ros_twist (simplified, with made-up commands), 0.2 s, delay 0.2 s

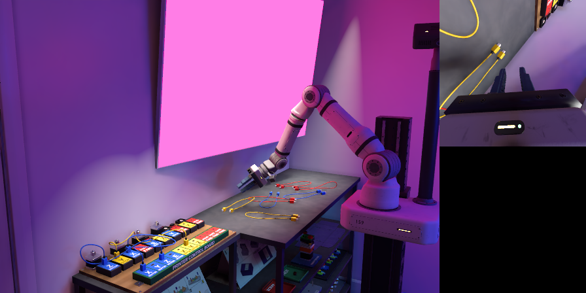R 54 -629 117, 52 -61 -59, 66 -15 74, 28. Base. Camera 1684 295 654, -83 -53 -18, -54 84 0

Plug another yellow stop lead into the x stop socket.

twist: {linear: {x: 0.000, y: -0.016, z: -0.020}, angular: {x: -0.37, y: 0.10, z: 0.61}}
gripper: {position: 0.028}
cmd_vel: {linear: {x: 0.000, y: 0.000}, angular: {z: 0.00}}
